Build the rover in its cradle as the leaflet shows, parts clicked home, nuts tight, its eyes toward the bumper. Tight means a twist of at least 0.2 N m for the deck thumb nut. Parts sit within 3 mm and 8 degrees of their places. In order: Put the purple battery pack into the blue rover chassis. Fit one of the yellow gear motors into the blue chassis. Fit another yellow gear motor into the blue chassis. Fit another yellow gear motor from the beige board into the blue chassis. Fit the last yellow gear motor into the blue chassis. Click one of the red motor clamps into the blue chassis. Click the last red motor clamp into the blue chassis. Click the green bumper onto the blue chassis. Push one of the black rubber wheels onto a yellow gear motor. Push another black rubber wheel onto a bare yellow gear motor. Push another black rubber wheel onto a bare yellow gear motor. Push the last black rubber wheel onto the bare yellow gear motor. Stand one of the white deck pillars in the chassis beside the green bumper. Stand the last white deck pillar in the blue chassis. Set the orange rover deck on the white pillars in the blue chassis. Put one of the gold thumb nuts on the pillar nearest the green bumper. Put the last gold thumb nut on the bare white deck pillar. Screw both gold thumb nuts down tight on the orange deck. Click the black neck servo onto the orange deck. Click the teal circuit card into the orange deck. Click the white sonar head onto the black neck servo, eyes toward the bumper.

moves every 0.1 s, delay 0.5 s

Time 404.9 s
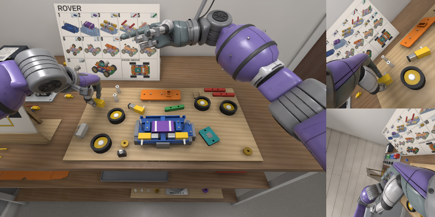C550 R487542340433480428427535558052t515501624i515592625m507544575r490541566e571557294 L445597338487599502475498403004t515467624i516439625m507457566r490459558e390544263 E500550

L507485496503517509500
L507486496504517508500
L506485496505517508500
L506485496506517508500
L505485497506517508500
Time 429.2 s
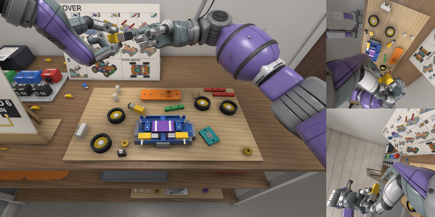C550 R488542340433481428427535558052t515501624i515592625m507544575r490541566e572556294 L477540331567519572486408538005t517467624i517440626m507455562r489457555e387516259 E500550

R504514496517495492500e503490501 L499495506496496499500
R504515496518495492500e504492501 L499491511492492498500
R504516495518494492500e504495500 L499491515489488497500
R504516496517495493500e505496500 L499495515488486497500
R503515496517495493500 L499502514487486496500
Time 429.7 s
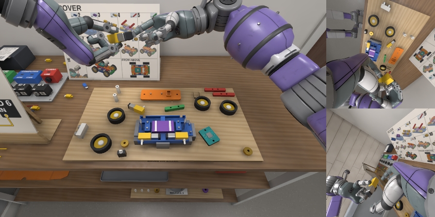C551 R492543336439510421426528561052t515501624i515592625m507544575r490541566e575549296 L477540331566519572486409538005t517467624i517440626m507455562r489457555e387516259 E500550

R503516495517495492500 L499510511487486496500
R503516495517495492500 L500516509487486496500
R503516495518495492500 L500520508487485496500
R503516495517495492500 L500521508487486496500
R503516495517495492500 L500521508488486496500
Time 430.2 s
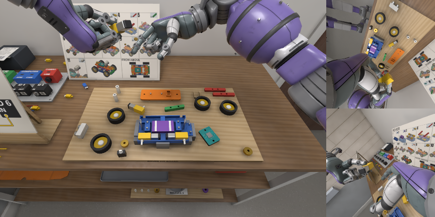C551 R494552334449542425423518562052t515501624i515592625m507544575r490541566e577546296 L476537337554530579474417549005t517467624i517440626m507455562r489457555e392512265 E500550

R503516495517495492500 L500522508487486496500e507500509
R503517494518495492500 L500522508487486496500e508498509
R503517494517495493500 L500520508487486496500e508502510
R504517494517495493500 L500521508487486496500e508503510
R504517493517495492500 L500522508487486496500
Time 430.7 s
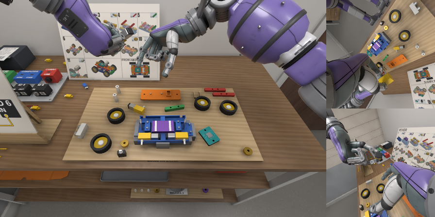C551 R496562332464570438420511559052t515501624i515592625m507544575r490541566e581546294 L475547342536545581454432558005t517467624i517440626m507455562r489457555e395513270 E500550

R504517493517495492500 L500521508488486496500
R504517493517495492500e510497495 L500521508488486496500
R504517493517495493500 L499521509487486496500
R505517492517495493500 L499521509487486496500
R505518492516495493500 L499522509487486496500
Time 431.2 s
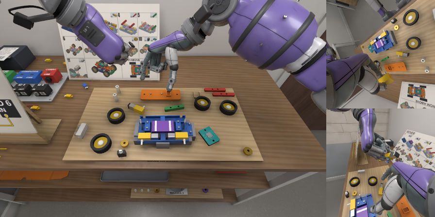C550 R498571330478588458416505554052t515501624i515592625m507544575r490541566e585546292 L475558346521561577437449558005t517467624i517440626m507455562r489457555e399513274 E500550

R504518494513496494500 L500522509487486496500
R502518496508498496500 L500522509487486496500
R501513498504499498500 L499522509488487497500
L499522510488486496500e512508511
L499522510487486496500
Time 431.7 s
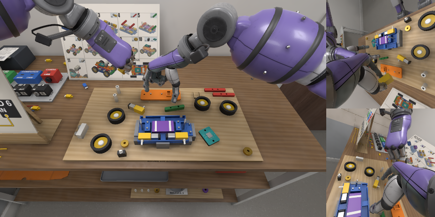C551 R502581327495599489412500547052t515501624i515592625m507544575r490541566e592546289 L474571350507577563418468548005t517467624i517440626m507455562r489457555e404517281 E500550

L499520510488486496500
L498522510487486496500
L498521512488486496500
L499521512488486496500
L499521513487486496500
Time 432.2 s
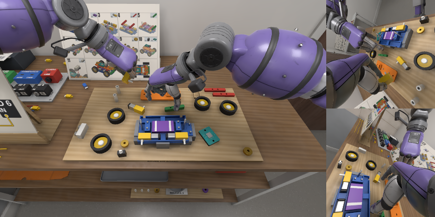C551 R503587326500600500410500544052t515501624i515592625m507544575r490541566e593548288 L473583354500590544406484532005t517467624i517440626m507455562r489457555e410522286 E500550

L498521513487486496500
L498521513488487497500
L498521509491490498500e519513507
L499520506495494498500
L499513503498497499500
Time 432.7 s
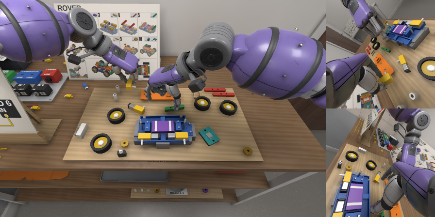C551 R503587326500600500410500544052t515501624i515592625m507544575r490541566e593548288 L472594359499598521401496509005t517467624i517440626m507455562r489457555e418531292 E500550

hold
hold
hold
L502489499500496500500
L504479497500492500500
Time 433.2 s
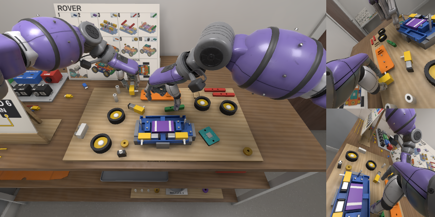C551 R503587326500600500410500544052t515501624i515592625m507544575r490541566e593548288 L472605363502600504400502492005t517467624i517440626m507455562r489457555e427538295 E500550

L506475493500487500500
L508479489500482500500
L507483487500480500500e478470488
L502486487500480500500e482469488
L495489486500480499500e483469487
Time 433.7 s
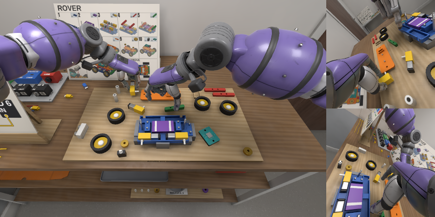C551 R503587326500600500410500544052t515501624i515592625m507544575r490541566e593548288 L472603363501600504401502488005t517467624i517440626m507455562r489457555e426537295 E500550

L489492486500480499500e484472485
L485495485500480500500e483479484
L482498485499480500500e484483484
L481497485499480500500e485482483
L481498485500480500500e485486483
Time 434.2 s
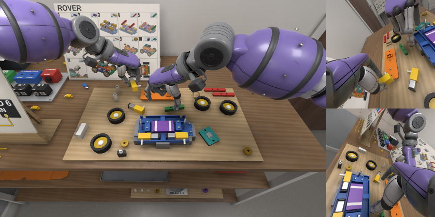C551 R503587327500600500410500544052t515501624i515592625m507544575r490541566e593548288 L474593357499600505411502454005t517467624i517440626m507455562r489457555e413520288 E500550

L481501486500480500500e484498485
L480502487500479500500e480509484
L480504489500479500500e479517484
L480507492500480500500e481523486
L480510493500480500500e484524488
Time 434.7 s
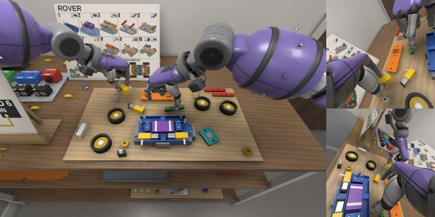C550 R503587327500600500410500544052t515501624i515592625m507544575r490541566e593548288 L466592350498600504430502428005t517467624i517440626m507455562r489457555e407512281 E500550

R500499500 L479511494500480500500
L479513494500480500500
L480513495500480500500
L481513495500480501500
L481513495500481501500
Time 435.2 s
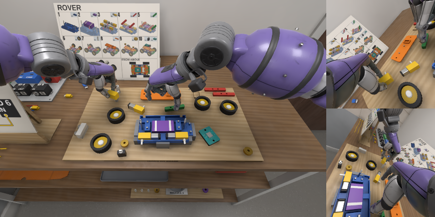C551 R503587326500600500410500544052t515501624i515592625m507544575r490541566e593548288 L454594343497600503464502407005t517467624i517440626m507455562r489457555e395519271 E500550

L484516496500485500500
L490516497500490500500
L495511498
L499504499
L500501500
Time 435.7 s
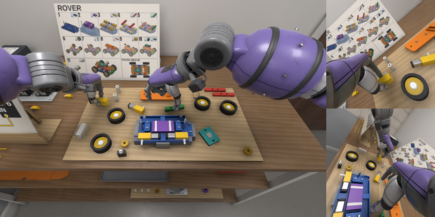C551 R503587326500600500410500544052t515501624i515592625m507544575r490541566e593548288 L444601340496600502500502400005t517467624i517440626m507455562r489457555e392525269 E500550

hold
Lt502473489i504529486
L500501500
L501503499499500500500
L501504499
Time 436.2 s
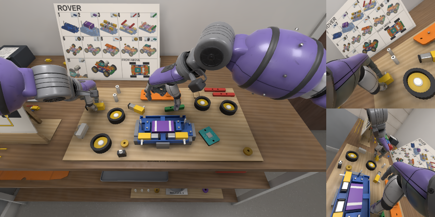C550 R503587326500600500410500544052t515501624i515592625m507544575r490541566e593548288 L441606339496600501508502400005t517467624i517440626m507455562r489457555e392527269 E500550

L500503500
L500502500
hold
hold
R500495503495502502500 L500500500t501479493i504522491
R500488505489503505500 Lt500493498i501508498
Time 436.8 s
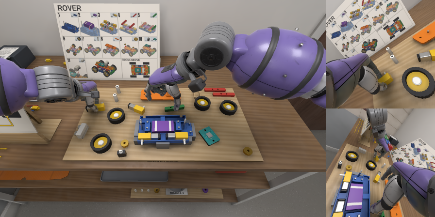C551 R503587326500600500410500544052t515501624i515592625m507544575r490541566e593548288 L441607339496600500508501400005t517467624i515440626m507455562r489457555e392528269 E500550

R500484507485504506500 Lt500501500i500499500
R500483507484505507500 Lt500501500
R500481508483505508500 Lt500501500i500498500
R501481508483505508500e495495504 L500499500t500502500i500498500
R501482507483505508500 L500498500t500505499i500495499m500500502r500501502
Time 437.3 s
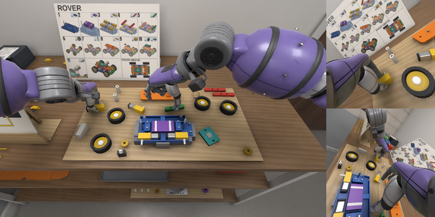C550 R503586327499600498411500545052t515501624i515592625m507544575r490541566e592548288 L441607339496600501508501400005t517467625i515440626m507455562r489457555e392528269 E500550

R500483506483505507500 L500496500t499506499i500494499r500501505
R500483505483504507500 L500494500500500499500t499504500i500496500m500500505e500495499
R500482506484505508500 L500491501500499498500t498502500m500500506r501501505e499494498
R500483506484505508500 L500490501500499498500t499500500m500500506r501501505e499495498
R501485505483505507500 L501490500499499498500t499500500i500499500r500501505e498497497
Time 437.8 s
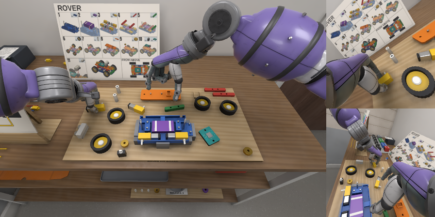C551 R502577329485594470414503552052t515501624i515592625m507544575r490541566e590546290 L441607339496600500508501400009t517470625i515437626m507455562r489457555e392528269 E500550

R501482505483505507500 L501489500r500501504e498496497
R500483505483505508500 L500492500500500498500m500500502e498496497
R500485505483505508500 L500496500
R500483505483505507500 Lm500500502
R500483504483504507500
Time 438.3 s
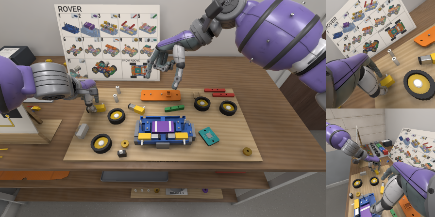C551 R502567332468576443419508558052t515501624i515592625m507544575r490541566e585546292 L441604339498600500509500400017t515475624i515431626m507456570r490459563e392526268 E500550

R501484504483504508500 L500500500m500500502
R501484505483505508500
R500484504484505507500 Lm500501501
R500484504483505507500
R500484504483505508500
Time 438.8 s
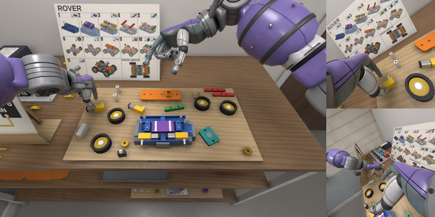C551 R501556334453550427423517561052t515501624i515592625m507544575r490541566e582547294 L442600339500600500510500400018t515475624i515430626m507456572r490460566e391525267 E500550

R500484504483505508500
R500485504483505508500e504504497
R499488504483505507500e504506496
R499492505484505507500
R498498507486504507500
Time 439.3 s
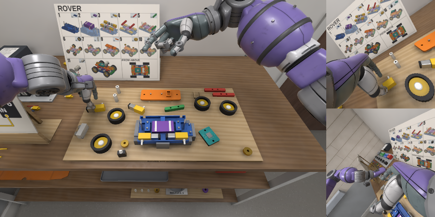C550 R501547336442520421425525561052t515501624i515592625m507544575r490541566e580549294 L442600339500600500510500400017t515475624i515430626m507456574r490460566e391525267 E500550

R498504508489503505500e492515498
R499504505494502503500
hold
hold
hold
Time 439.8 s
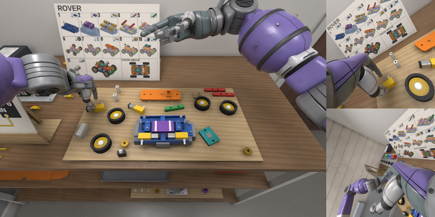C550 R500539338434488425427533559052t515501624i515592625m507544575r490541566e580553293 L442600339500600500510500400017t515475624i515430626m507456574r490460566e391525267 E500550

R500501500 L500506500500496500500
L499512500500494500500t500497500i500504500
L499516500500495500500t500495500i500506500
L499517500500497500500i500506500
L500512500t500496500i500506500
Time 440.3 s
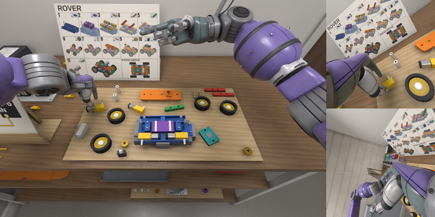C550 R500540340433480428427535558052t515501624i515592625m507544575r490541566e579556292 L442600339500600500510500400017t515475624i515430626m507456574r490460566e391525267 E500550

Lt500496500i500506500
L500500500t500496500i501506500
Lt500496499i501506498
Lt501486495i502516494m500500498r500500498
Lt502476491i504524489m500500497r500500497
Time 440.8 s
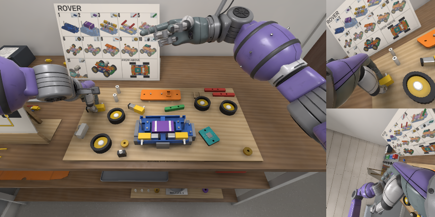C551 R500540340433480428427535558052t515501624i515592625m507544575r490541566e579556292 L441607339500600500517500401010t515471624i516436626m507457574r490460566e392528269 E500550

R498500500 L500498500t503472489i505526488
R486501502 L501490500499503502500t503472489i505527488m500500497r500500497
R473503504 L503481499499507503500m500500497r500500497
R469506501 L505480498499511505500m500500497e500486499
R474507497 L507484498498515507500m500500497r500500497e502485502
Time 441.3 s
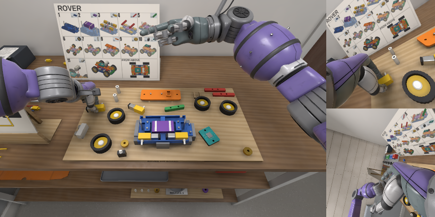C551 R500540340433480428427535558052t515501624i515592625m507544575r490541566e579556292 L441607339500600500516500401005t515469624i516441625m507456572r490460565e393528269 E500550

R486505497 L509486498498517508500
L509486498498518508500m500500497r500499497
L508486497498518508500
L508486497498518508500m500500497r500499498
R500500500 L509486497498518508500
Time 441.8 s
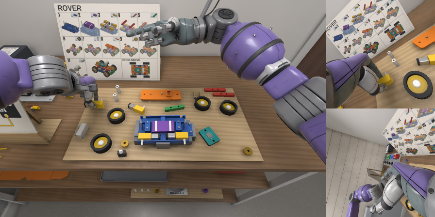C551 R490542340434480428426535558052t515501624i515592625m507544575r490541566e573556294 L443600339494600499505499400005t515468624i516441625m507456568r490460561e392525269 E500550

L509486497499517508500
L508486497500518508500t504473489m500499498r500499499e501497500
L507486497501518508500
L506487497503517508500
L506486497504516508500
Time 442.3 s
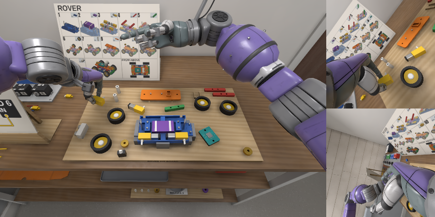C550 R488542340433480428427535558052t515501624i515592625m507544575r490541566e571557294 L446593337479598500473494404005t515468624i516441625m507456565r490459557e394519270 E500550

L506485496505517508500
L506485496505517508500
L505486497505517508500
L505486497505517508500
L505487496506516508500e496500494
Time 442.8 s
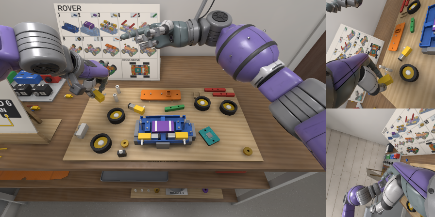C551 R487542340433480428427535558052t515501624i515592625m507544575r490541566e571557294 L450585336465593513443490418005t515468624i516441626m507455562r490458556e394515269 E500550

L505486496506517508500e495501493
L505487496505517508500
L505486497505517508500
L505486496505517508500
L504485497506517508500e494503492
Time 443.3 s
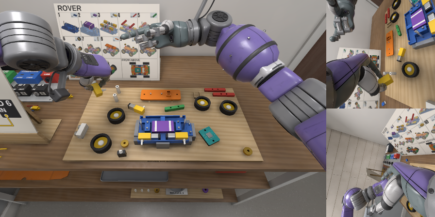C551 R487542340433480428427535558052t515501624i515592625m507544575r490541566e571557294 L453578335460586531424487436005t515468624i516441626m507455562r490458556e393513267 E500550

L504487497505516508500e493506493
L504487497505516508500e496502494
L504486497506517508500e497495492
L504487497505516507500e496497492
L503492497503510505500e497502496
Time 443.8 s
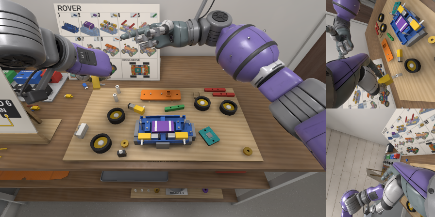C551 R487542340433480428427535558052t515501624i515592625m507544575r490541566e571557294 L455569334461574554409480463005t515468624i516441626m507455562r490458556e390513262 E500550

L501497499501504502500
R500500500
hold
L500499500500501500500
L501495499502507503500
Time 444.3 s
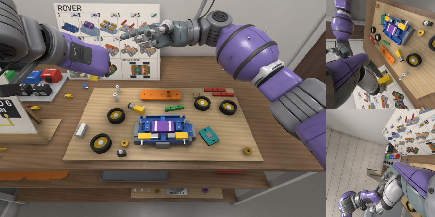C550 R487542340433480428427535558052t515501624i515592625m507544575r490541566e571557294 L458562333469564570406470486005t515468624i516441626m507455562r490458556e388513259 E500550

L503490498505513506500
L504487497506516508500e496505495
L504486496506517508500e496504494
L503486497505517508500
L503486498505517508500
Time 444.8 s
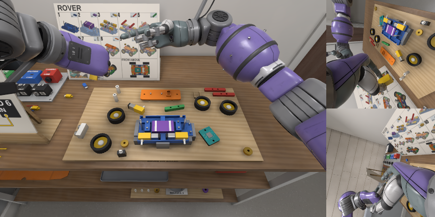C551 R487542340433480428427535558052t515501624i515592625m507544575r490541566e571557294 L458561333471563572406468490005t515468624i516441626m507455562r490458556e388513258 E500550

L503486498505517509500
L503486498506517509500e498502497
L503486498506517508500e498503497
L503487498505517507500t505473489r500499500e498502497
L503485498506517508500
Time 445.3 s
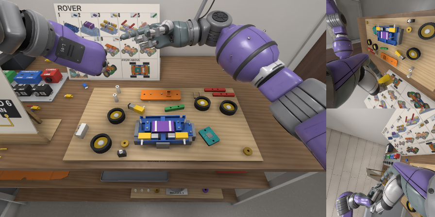C550 R487542340433480428427535558052t515501624i515592625m507544575r490541566e571557294 L460554332486552584412455513005t515468624i516441626m507455562r490458556e386514255 E500550

L503486498506517508500
L503486498506517509500
L503486499505517508500
L503486499505517508500
L503486499506517508500
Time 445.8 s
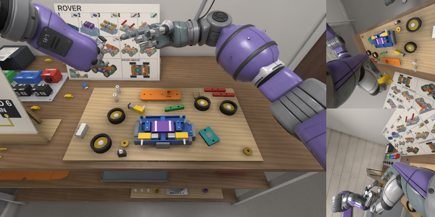C551 R487542340433480428427535558052t515501624i515592625m507544575r490541566e571557294 L463547331505543590425442532005t516468624i516441626m507455562r490457556e385515254 E500550

L504487499506516508500
L505489498507517508500
L506494498508517507500
L506499498508516506500e499500499
L507503497509516505500e500500499
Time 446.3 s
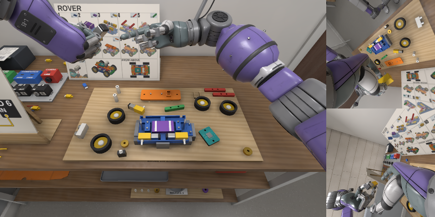C551 R487542340433480428427535558052t515501624i515592625m507544575r490541566e571557294 L465539330529536589449427546005t517468624i516440626m507455562r490457556e386514254 E500550

L509506497510516504500
L510509497510516503500t502473489
L511509499510515503500
L513508505507510502500
L515507511504506501500
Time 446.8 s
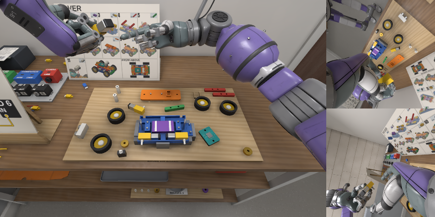C551 R487542340433480428427535558052t515501624i515592625m507544575r490541566e571557294 L469536329551528582473416546005t517468624i516440626m507455562r490457556e386513255 E500550

L510504509
hold
hold
hold
R504496497505498497500
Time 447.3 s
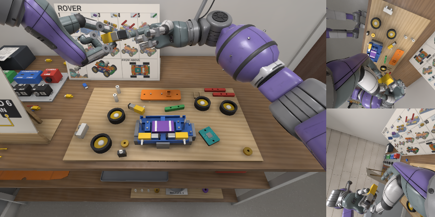C550 R487542340433480428427535558052t515501624i515592625m507544575r490541566e571557294 L476540330566520572486409538005t517468624i516440626m507455562r490457556e387515258 E500550

R508493495511497495500
R509493493515496493500 L500500500
R508499493516495492500
R506506494517495492500
R505511496517495493500 L500499501499499500500
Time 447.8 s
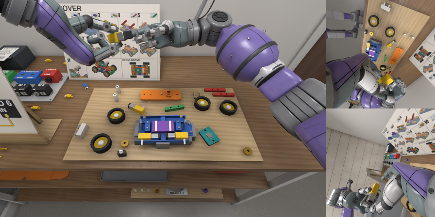C550 R488542340433481428427535558052t515501624i515592625m507544575r490541566e571557294 L477540331567520572486409538005t517468624i516440626m507455562r490457556e388515259 E500550

R504514496517495493500 L500495506496496499500
R504515496517495492500e504492501 L499491512492491498500t501473489i505527487
R503516496517495492500e505491501 L499492515489488497500
R503515496518495492500 L499496515487487496500
R504516496518494492500 L499502513487486496500
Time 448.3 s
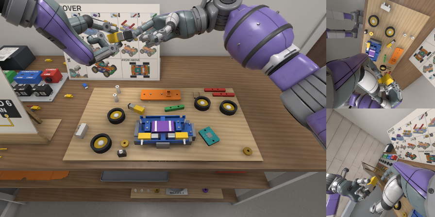C551 R492544336440513421426526561052t515501624i515592625m507544575r490541566e574551295 L477540331566520572486409538005t517468624i516440626m507455562r490457556e388515259 E500550

R504515496517495492500 L500510510487486497500e508493509
R503515495517495492500 L500516509488486497500
R503516494517495492500 L500519508487485496500
R503516495517495493500 L500521507487486496500
R503516495517495493500 L500521508487486496500
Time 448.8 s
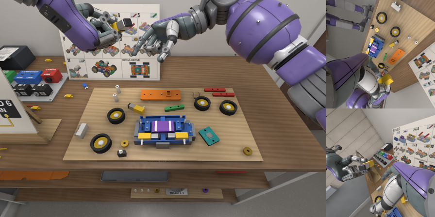C551 R494554334451545426423518561052t515501624i515592625m507544575r490541566e577547296 L476538338552532579472419551005t516468624i516440625m507455562r490457556e392511265 E500550

R503517495517495492500 L500521508487486496500
R503517494517495492500 L500522508487486496500e508501510
R503517494517495492500 L500522508487486496500e509499510
R504517494517495492500 L500521508488486497500
R504517493517495492500 L500521508487486496500
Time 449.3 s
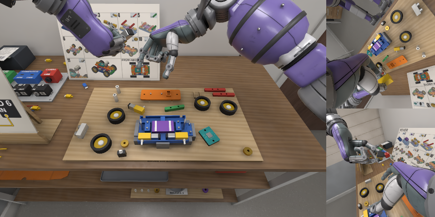C551 R496562332464570438420510559052t515501624i515592625m507544575r490541566e580547295 L475547342536546581455433558005t516468624i516440625m507455562r490457556e395511269 E500550

R504517493517495493500 L500521508487486496500
R504517493517495493500e512498494 L500521509487486496500
R504517493517495492500 L500522509487486496500
R505516493517495492500 L500521509487486496500
R505517492516495493500 L500522508487486497500
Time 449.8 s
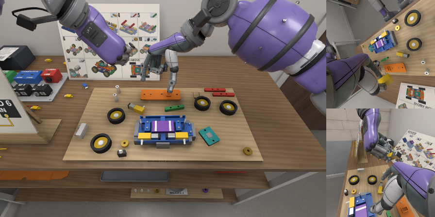C550 R499573330482591463415504553052t515501624i515592625m507544575r490541566e586547292 L475560346518564574434452558005t516468624i516440625m507455562r490457556e400512275 E500550

R504519493513496495500 L499521509488486497500
R502518496508498496500 L499521509488486496500e510508510
R501512498504499498500 L499522509487486496500e512507511
L499522509487486496500
L499522510487486496500
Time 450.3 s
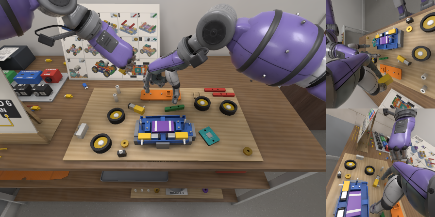C551 R502582327497600492411501546052t515501624i515592625m507544575r490541566e591547289 L474573351506580560417471548005t516468624i516440625m507455562r490457556e405516281 E500550

R500501500 L499521510488486496500
L499521511488487496500
L499521511488487496500
L498521512487486497500
L498521513487485497500
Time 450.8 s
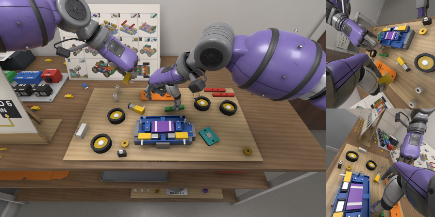C550 R503587326500600500410500544052t515501624i515592625m507544575r490541566e592549288 L473585355499592540406486530005t516468624i516440625m507455562r490457556e411521287 E500550

L498521513487486496500
L498521512488487496500
L499521509491490497500
L499520506495493499500
L499514503498496500500
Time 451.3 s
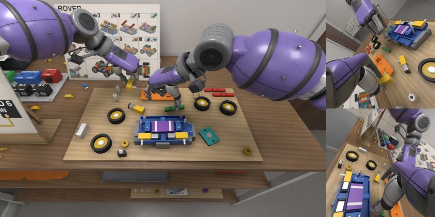C551 R503587326500600500410500544052t515501624i515592625m507544575r490541566e592549288 L472596360498599517400497507005t516468624i516440625m507455562r490457556e420530292 E500550

hold
L500500500500500500500
hold
hold
L502489499500497500500
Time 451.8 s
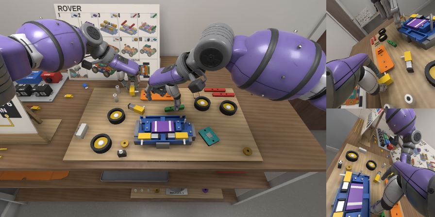C551 R503587326500600500410500544052t515501624i515592625m507544575r490541566e592549288 L472606363501600502400502491005t516468624i516440625m507455562r490457556e428539296 E500550

L505478497500493500500t501474489
L507475493500487500500
L508479490500482500500
L506483488500480500500
L502486487500480499500
L495490486500480499500e481472487
